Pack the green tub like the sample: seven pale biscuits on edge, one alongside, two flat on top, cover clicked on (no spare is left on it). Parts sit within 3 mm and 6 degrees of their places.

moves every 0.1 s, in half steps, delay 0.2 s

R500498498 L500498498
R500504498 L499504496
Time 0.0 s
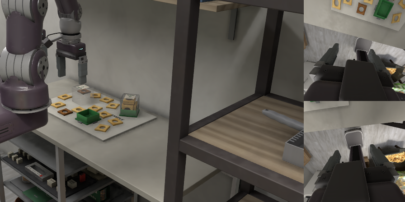C523 R436622585500600499580499439094e426513539 L385628655500600499579500439094e365522610

R500518498e500518502 L499516496e500518500
R499534496e500536500 L500532498e500536500
R499546496e500546500 L500546498e500546502
R500548498e501546504 L500550498e503546504
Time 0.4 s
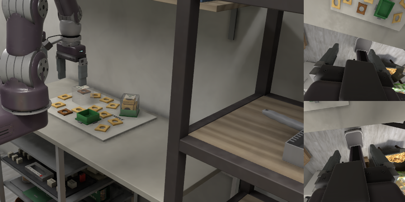C523 R436625585500600499580499439094e426515539 L385631655500600499579500439094e365524610

R500546498e501544504 L502546498e502544502
R500540498e500540500 L502538498e500542500
R499534496e500540498 L499534496e500540498
R499524496e499536492 L499524496e497534494
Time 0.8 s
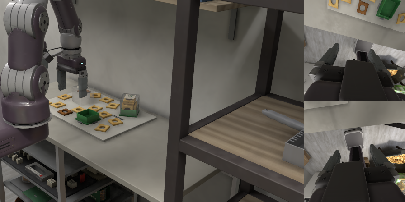C523 R436636585500600499580499439094e426525540 L385642655500600499579500439094e365534611

hold
R502502498
R502500498 L500498498
hold
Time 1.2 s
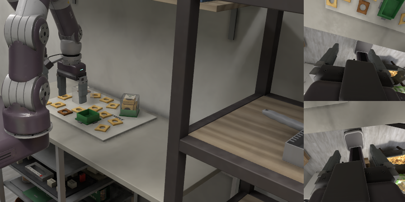C523 R436640585500600499580499439094e426531538 L385646655500600499579500439094e364540609

hold
B501501500
B504507499
B509518496
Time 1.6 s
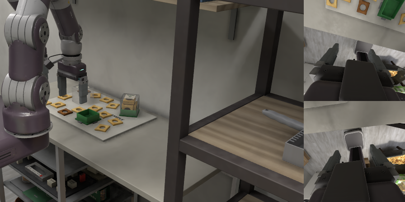C523 R436640585500600499580499439094e426531539 L385646655500600499579500439094e365540610

B515530493
B521541492
B525549490
B527554489
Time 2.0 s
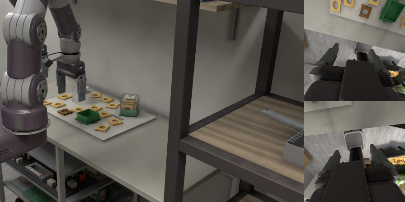C523 R433640592500600500579500438094e423531545 L383646663499600500579500438094e362540617

B528555489
B528554489
B526551489
B523545490
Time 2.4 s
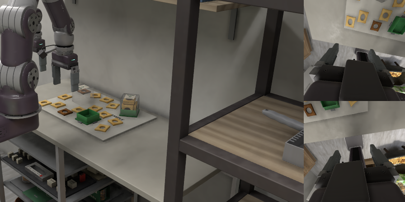C523 R423640615500600499577499436094e413531567 L376646688500600499577499436094e354540640

B518536493
B513525495
B507513497
hold
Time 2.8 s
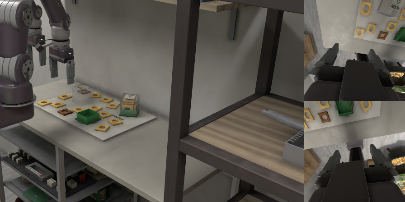C523 R417640633500600499575499434094e404531585 L371647706500600499575499434094e348540660

hold
hold
hold
hold
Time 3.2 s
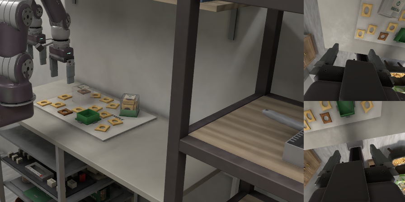C523 R417640633500600499575500433094e403531588 L372646706500600499575500433094e347540663

hold
hold
hold
R511498484 L519494491505498491497
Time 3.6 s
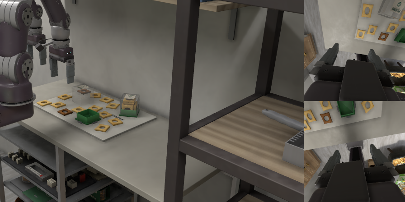C523 R417640634500600499575499434094e403531589 L371646708500600499575499433094e347540664

R523500472 L542494487511496482500
R537500457 L570498480513492471497
R549498445 L593500472514490461500
R560498435 L610510467519488460497
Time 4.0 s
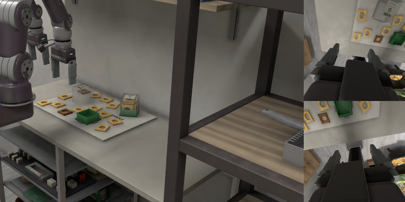C523 R420640630500600499575500434094e404531587 L377646706509600504576496435088e347539662

R563498432 L616524466525488467500
R560500435 L614538466527490479497
R553500442 L610548467529490489500
R541498454 L606558467530490495497
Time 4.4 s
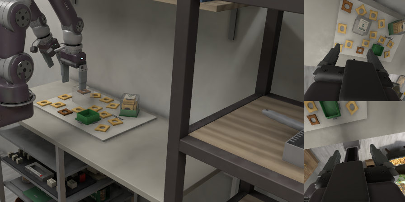C523 R431640619499600500575500434094e408529580 L398649700530594518579486440085e353540657

R527498469 L606564467532490495500
R513498483 L598570471531492493497
L589576472529492491500
L573574475525494490497
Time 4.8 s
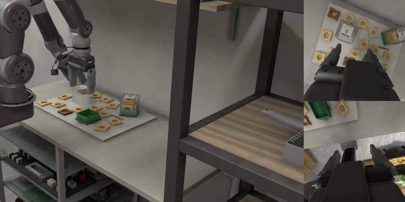C523 R440640609499600500575500434094e410529576 L423664693532585542583496444076e372552652

L555568480519496491500
L534554488513498492497
L517538493507498495500
L505520495504500497497
